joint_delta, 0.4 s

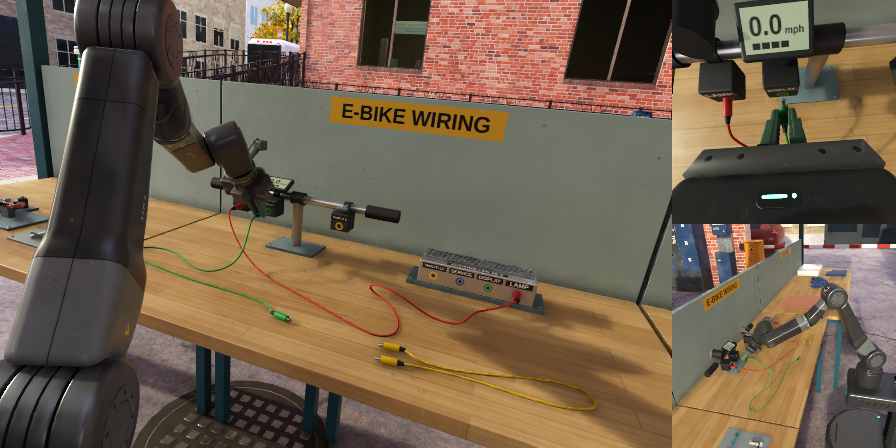R joints -26 40 73 -27 36 44, 727 189 915, 60 -1 -80, -1 -100 0, 11. Torso joints 312. Base. Camera -145 -336 1208, 90 33 -30, 37 -93 9

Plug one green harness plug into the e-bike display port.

R507522460515513478489 B500500500
